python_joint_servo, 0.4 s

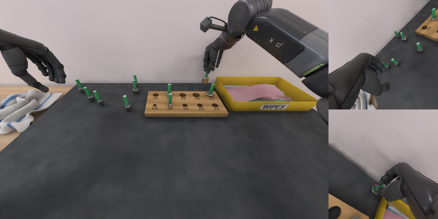R joints 127 26 -81 56 -103 77 -154, 760 -195 100, 0 0 -100, 100 8 1, 4, tips 15 36 124, 21 55 125, 4 56 126, -13 50 122, -28 51 109. L joints 139 64 -78 102 93 -91 28, 543 310 152, 0 0 -100, -98 20 0, 31, tips 15 -24 124, 21 -70 125, 4 -70 126, -13 -70 122, -28 -73 109. Torso joints 73. Base. Head 0 22. Camera 274 1 305, 73 0 -68, 0 -100 0
right.servo_j([2.221, 0.459, -1.418, 0.983, -1.797, 1.349, -2.689])
right.gripper.move(0.004)
right.move_thumb(0.015, 0.036, 0.124)
right.move_index(0.021, 0.055, 0.125)
right.move_middle(0.004, 0.056, 0.126)
right.move_ring(-0.013, 0.050, 0.122)
right.move_little(-0.028, 0.051, 0.109)
left.servo_j([2.429, 1.121, -1.360, 1.773, 1.617, -1.587, 0.489])
left.gripper.move(0.031)
left.move_thumb(0.015, -0.024, 0.124)
left.move_index(0.021, -0.070, 0.125)
left.move_middle(0.004, -0.070, 0.126)
left.move_ring(-0.013, -0.070, 0.122)
left.move_little(-0.028, -0.073, 0.109)
torso.move(0.073)
base.move(0.000, 0.000, 0.000)
head.move(0.001, 0.380)

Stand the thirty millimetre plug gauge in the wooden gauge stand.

right.servo_j([2.240, 0.443, -1.413, 0.950, -1.789, 1.366, -2.709])
right.gripper.move(0.000)
right.move_thumb(0.015, 0.046, 0.120)
right.move_index(0.020, 0.049, 0.123)
right.move_middle(0.004, 0.051, 0.123)
right.move_little(-0.028, 0.052, 0.109)
left.move_index(0.021, -0.069, 0.125)
left.move_ring(-0.013, -0.071, 0.122)
head.move(0.000, 0.382)
